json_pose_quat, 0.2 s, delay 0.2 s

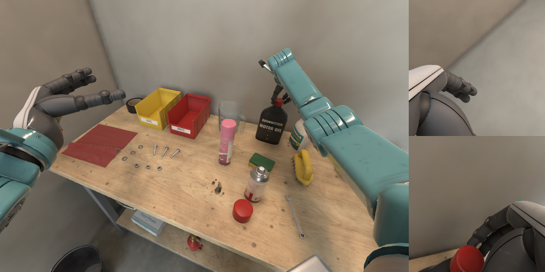R 594 -589 227, 24 -2 -97, -5 -100 0, 36, tips 16 17 125, 22 69 126, 4 68 125. L 458 22 465, 44 -90 7, -90 -44 -3, 96, tips 15 12 123, 21 -106 124, 4 -106 125. Camera 109 -33 601, 70 -30 -66, -39 -92 0
{"right": {"position": [0.594, -0.589, 0.227], "rotation": [0.005, 0.992, -0.026, 0.121], "gripper": 0.036, "thumb": [0.016, 0.017, 0.125], "index": [0.022, 0.069, 0.126], "middle": [0.004, 0.068, 0.125]}, "left": {"position": [0.458, 0.022, 0.465], "rotation": [0.379, 0.574, -0.368, 0.626], "gripper": 0.096, "thumb": [0.015, 0.012, 0.123], "index": [0.021, -0.106, 0.124], "middle": [0.004, -0.106, 0.125]}}

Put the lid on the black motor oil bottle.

{"right": {"position": [0.596, -0.588, 0.227], "rotation": [-0.029, 0.964, 0.235, 0.119], "gripper": 0.050, "thumb": [0.015, 0.014, 0.125], "index": [0.021, 0.079, 0.126], "middle": [0.004, 0.079, 0.125]}}
